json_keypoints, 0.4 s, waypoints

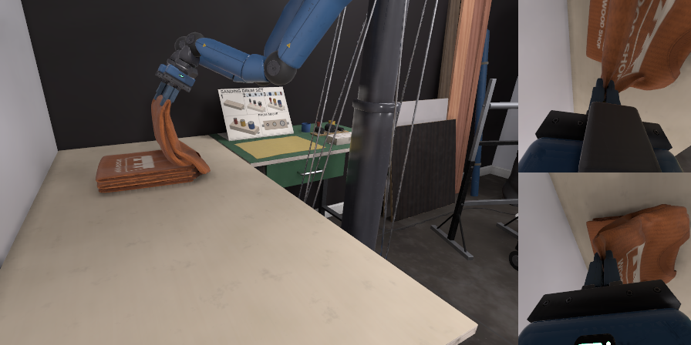R 660 -250 1076, 51 14 -85, -82 -23 -53, 7. L 609 -68 1076, 51 15 -85, -82 -22 -53, 7. Base. Camera 447 998 1214, -14 -93 -35, -99 15 0
{"right": {"points": [598.7, -267.3, 1177.6, 671.1, -246.9, 1083.1, 648.9, -253.0, 1068.7]}, "left": {"points": [547.6, -86.2, 1177.9, 598.0, -71.6, 1069.1, 620.4, -65.4, 1083.8]}, "base": [0.0, 0.0, 0.000]}

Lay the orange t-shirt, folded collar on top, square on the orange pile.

{"right": {"points": [648.9, -253.7, 1130.7, 720.2, -233.7, 1035.5, 700.6, -239.2, 1022.7]}, "left": {"points": [597.6, -72.3, 1131.4, 649.6, -57.4, 1023.6, 668.8, -52.1, 1036.2]}}
